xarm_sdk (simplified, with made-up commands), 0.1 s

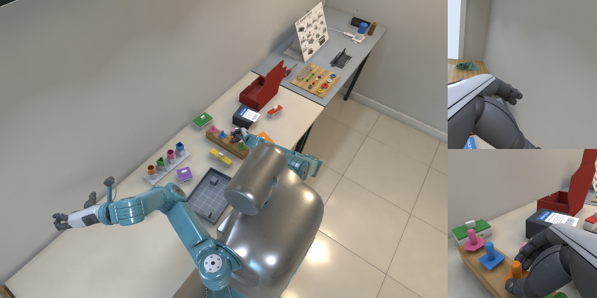R 467 -455 91, 61 25 -75, 37 -93 0, 26, tips 16 27 125, 21 68 125, 4 67 125. L 478 379 543, 84 -14 -53, -17 -99 0, 96, tips 15 12 123, 21 -106 124, 4 -106 125. Base. Camera -112 453 1381, 35 -50 -79, -79 -61 3
right.set_servo_cartesian([466.9, -454.6, 91.3, -179.9, -41.1, 21.8])
right.set_gripper_position(228)
right.move_thumb(15.7, 26.8, 124.6)
right.move_index(21.4, 67.8, 125.1)
right.move_middle(4.5, 67.2, 124.9)
left.set_servo_cartesian([477.5, 379.3, 543.5, -179.7, -58.1, -9.9])
left.set_gripper_position(850)
left.move_thumb(15.1, 12.0, 123.1)
left.move_index(21.2, -105.6, 124.2)
left.move_middle(4.1, -106.2, 125.3)
base.move(0.0, 0.0, 0.0)

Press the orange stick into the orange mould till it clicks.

right.set_servo_cartesian([466.9, -454.6, 91.4, -180.0, -41.1, 21.9])
right.set_gripper_position(162)
right.move_thumb(14.7, 31.6, 124.5)
right.move_index(21.4, 63.9, 125.0)
right.move_middle(4.5, 63.4, 124.9)
left.set_servo_cartesian([477.5, 379.5, 543.6, -179.7, -58.0, -9.9])
base.move(0.0, -0.1, 0.0)
